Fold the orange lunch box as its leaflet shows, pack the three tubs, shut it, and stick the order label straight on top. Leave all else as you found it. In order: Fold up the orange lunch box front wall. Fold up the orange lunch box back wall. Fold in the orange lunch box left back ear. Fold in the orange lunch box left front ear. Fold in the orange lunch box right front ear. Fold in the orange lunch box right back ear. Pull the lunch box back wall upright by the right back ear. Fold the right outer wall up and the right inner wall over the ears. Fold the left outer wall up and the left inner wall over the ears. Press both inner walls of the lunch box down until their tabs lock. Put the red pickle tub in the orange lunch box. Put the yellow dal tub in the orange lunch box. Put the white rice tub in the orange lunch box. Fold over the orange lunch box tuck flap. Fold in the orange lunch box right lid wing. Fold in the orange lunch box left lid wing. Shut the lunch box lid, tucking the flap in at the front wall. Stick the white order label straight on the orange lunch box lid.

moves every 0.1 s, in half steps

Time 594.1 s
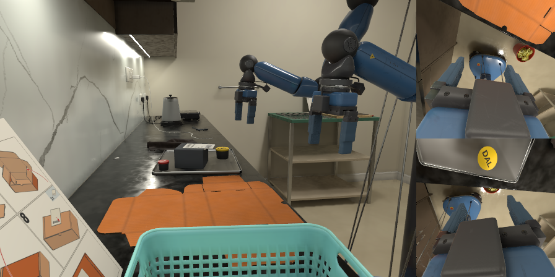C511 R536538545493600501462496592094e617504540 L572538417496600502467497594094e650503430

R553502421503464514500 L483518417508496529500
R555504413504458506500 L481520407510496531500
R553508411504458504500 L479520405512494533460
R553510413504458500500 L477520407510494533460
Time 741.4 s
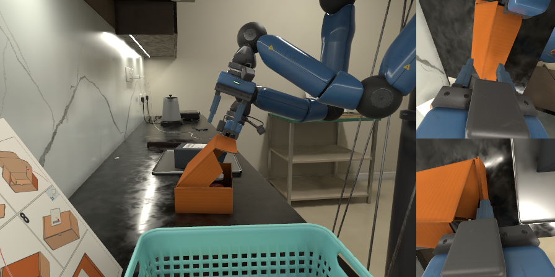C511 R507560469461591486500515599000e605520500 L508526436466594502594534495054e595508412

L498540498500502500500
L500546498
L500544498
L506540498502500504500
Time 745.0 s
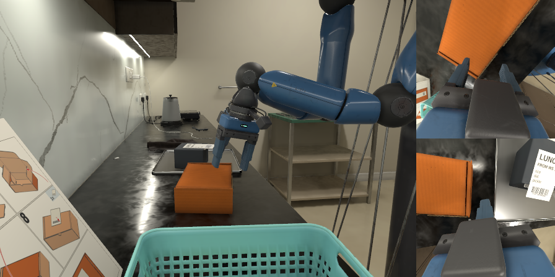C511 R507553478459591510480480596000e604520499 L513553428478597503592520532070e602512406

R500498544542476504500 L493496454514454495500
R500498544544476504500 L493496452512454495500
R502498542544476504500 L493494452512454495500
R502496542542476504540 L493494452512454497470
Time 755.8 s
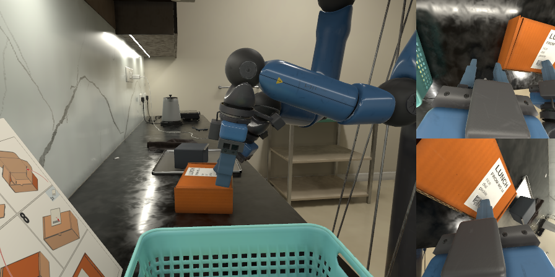C511 R506560445450580534434440545000e590517483 L507550394482598511507490599040e596509394

R498492500
R492484502
R470484502
R452492503
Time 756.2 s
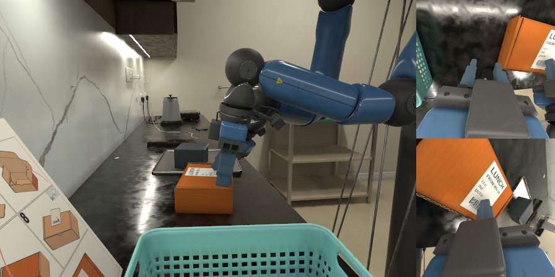C511 R503558446450580534434440545000e588517482 L507550394482598511507490599040e596509394

R458506502
R476518501
R490514499
R498502500
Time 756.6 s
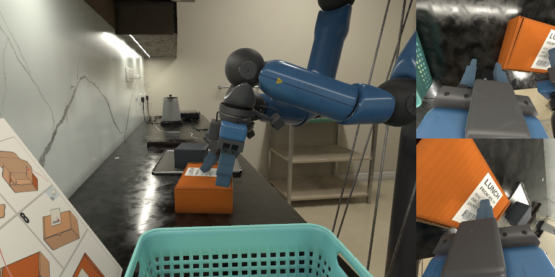C511 R496559446450580534434440545000e585515480 L507550394482598511507490599040e596509394

R496492500
R490484501
R470484502
R454492501
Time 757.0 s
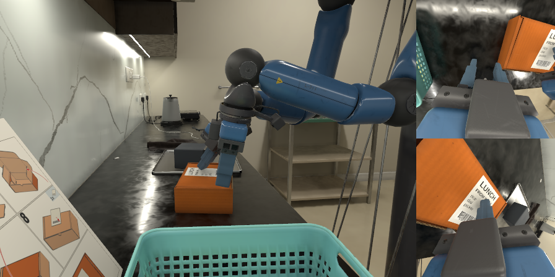C511 R494557446450580534434440545000e582514479 L507550394482598511507490599040e596509394

R460508502
R476518501
R490514501
R498502502
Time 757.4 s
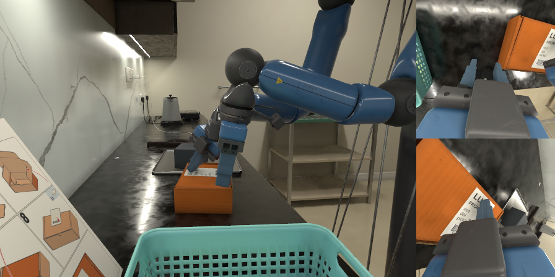C511 R487559446450580534434440545000e578512477 L507549394482598511507490599040e596509394

R498494502
R496480502500500498500
R504458494
R519442487
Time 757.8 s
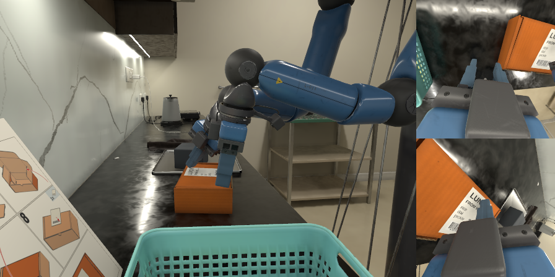C511 R487554446450580533434440545000e578512477 L507550394482598511507490599040e596509394

R525436485
R525434485500500500540
R523434485
R521438485
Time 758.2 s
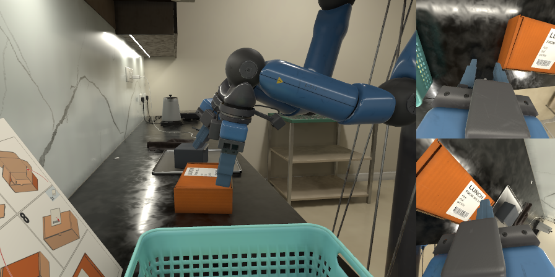C511 R492540443450580533434440545000e579512475 L507549394482598511507490599040e596509394

R517452489
R510464493
R506480496
hold
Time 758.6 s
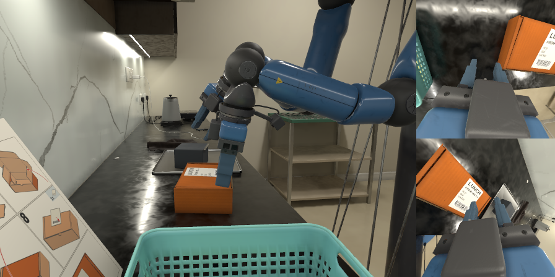C511 R495532441450580533434440545040e578511473 L507550394482598511507490599040e596509394

hold
R500500500
hold
hold
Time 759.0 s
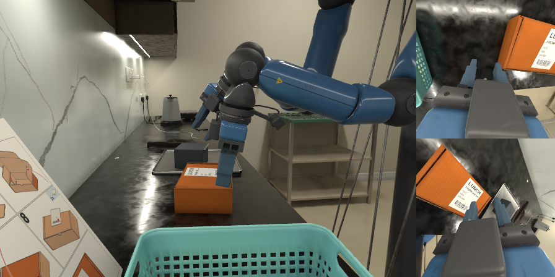C511 R495532441450580533434440545040e578511473 L507550394482598511507490599040e596509394

hold
hold
hold
hold
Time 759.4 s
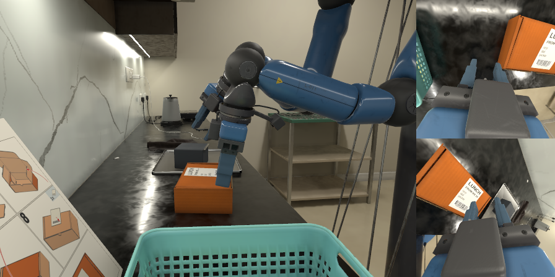C511 R495532441450580533434440545040e578511473 L507550394482598511507490599040e596509394

done
